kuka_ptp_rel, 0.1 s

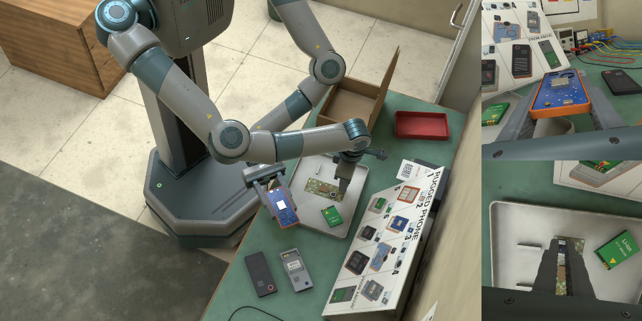R joints 67 0 -83 61 -114 85 -143, 664 68 43, 1 0 -100, 40 -92 0, 11. L joints 52 5 -116 90 -42 -82 113, 605 -137 63, 94 -34 -6, -34 -94 0, 57. Torso joints 793. Camera 1106 -685 1428, -44 35 -83, 67 74 -4

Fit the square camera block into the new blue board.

R: PTP_REL {A1 0.62, A2 1.57, A3 0.82, A4 2.34, A5 0.72, A6 1.52, A7 4.24}
R: GRIP(8.1)
L: GRIP(47.2)
